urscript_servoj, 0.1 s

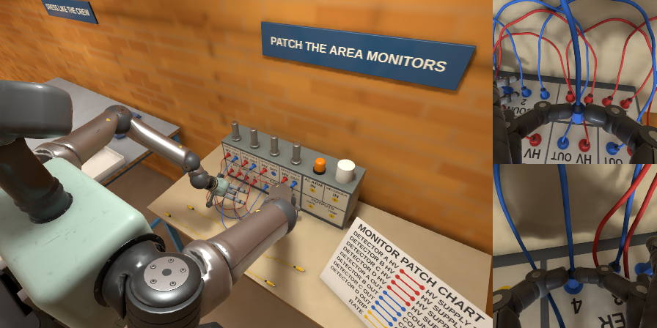R joints 67 5 -121 40 -22 -9 43, 745 -78 63, 54 13 -83, -5 99 13, 5, tips 0 -16 130, 23 82 143, 0 7 131, -23 79 145. L joints 84 30 -125 98 -32 -40 58, 606 147 153, 57 -4 -82, -1 100 -5, 9, tips 0 17 130, 23 -88 141, 0 -9 131, -23 -77 145. Torso joints 928. Base. Camera 35 -467 1071, 56 48 -68, 59 -80 -9
servoj([1.1759, 0.0910, -2.1076, 0.6948, -0.3885, -0.1567, 0.7468]) # right
rq_move(246) # right
set_thumb([0.000, -0.016, 0.130]) # right
set_index([0.023, 0.082, 0.143]) # right
set_middle([0.000, 0.007, 0.131]) # right
set_ring([-0.023, 0.079, 0.145]) # right
servoj([1.4613, 0.5279, -2.1875, 1.7085, -0.5548, -0.7042, 1.0121]) # left
rq_move(238) # left
set_thumb([0.000, 0.017, 0.130]) # left
set_index([0.023, -0.088, 0.141]) # left
set_middle([0.000, -0.009, 0.131]) # left
set_ring([-0.023, -0.077, 0.145]) # left
set_torso([0.928])
set_base([0.000, 0.000, 0.0000])

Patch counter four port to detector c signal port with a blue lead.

servoj([1.1651, 0.0559, -2.1069, 0.6123, -0.3895, -0.1123, 0.7316]) # right
rq_move(255) # right
set_thumb([0.000, 0.005, 0.115]) # right
set_index([0.023, 0.079, 0.144]) # right
set_middle([0.000, -0.021, 0.107]) # right
set_ring([-0.023, 0.078, 0.145]) # right
servoj([1.4601, 0.5263, -2.1874, 1.7028, -0.5534, -0.6995, 1.0101]) # left
rq_move(254) # left
set_thumb([0.000, 0.007, 0.124]) # left
set_middle([0.000, 0.005, 0.123]) # left
set_base([0.000, 0.000, 0.0003])
